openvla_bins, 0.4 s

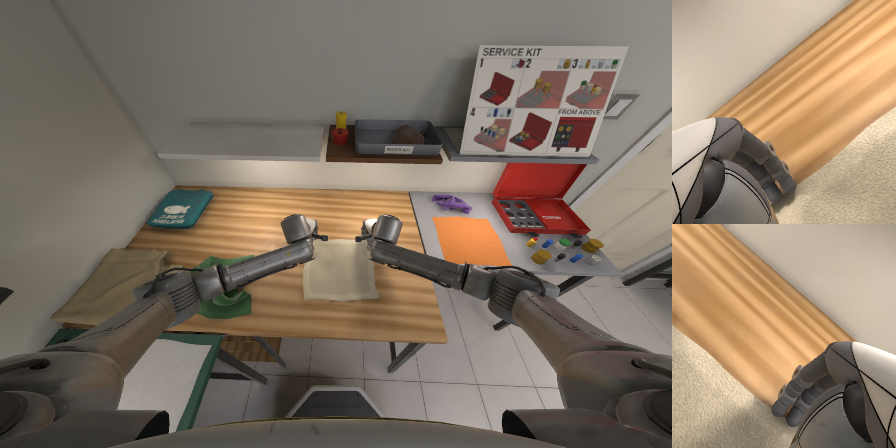R 125 72 895, -1 67 75, -11 -74 66, 35, tips 14 26 134, 25 76 136, 6 76 136, -11 77 131. L -95 71 893, 0 67 74, -9 74 -66, 35, tips 14 -25 134, 25 -76 136, 6 -76 135, -11 -77 131. Base. Head 0 48. Camera 736, 0 -67 -75

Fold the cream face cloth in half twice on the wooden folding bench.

128 130 131 128 128 128 84 128 128 128 128 128 128 128 128 128 128 128 128 128 131 131 128 128 128 87 128 128 128 128 128 128 128 128 128 128 128 128 128 128 128 128 128
